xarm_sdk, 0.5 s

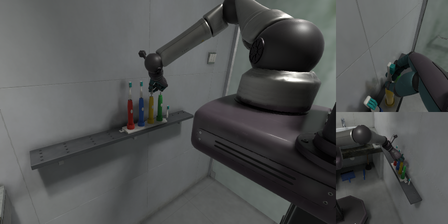R 637 -131 209, 60 1 -80, 9 -99 5, 6, tips 15 36 124, 24 57 126, 6 57 125, -11 43 56, -22 42 51. Base. Camera -24 394 415, 66 -66 -37, -69 -72 6
arm.set_servo_cartesian([636.8, -131.2, 209.2, 176.2, -36.4, 7.4])
arm.set_gripper_position(56)
arm.move_thumb(15.2, 36.0, 124.4)
arm.move_index(23.6, 57.4, 125.6)
arm.move_middle(6.0, 57.2, 125.2)
arm.move_ring(-10.5, 43.2, 55.6)
arm.move_little(-22.1, 41.9, 50.8)
base.move(0.0, 0.0, 0.0)

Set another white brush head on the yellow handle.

arm.set_servo_cartesian([637.3, -131.0, 200.4, 176.3, -36.4, 7.4])
arm.set_gripper_position(0)
arm.move_thumb(16.2, 44.5, 122.3)
arm.move_index(22.7, 52.5, 124.6)
arm.move_middle(6.0, 54.0, 124.0)
arm.move_ring(-10.3, 42.7, 55.8)
arm.move_little(-21.6, 41.9, 50.7)
base.move(0.0, 0.1, 0.0)
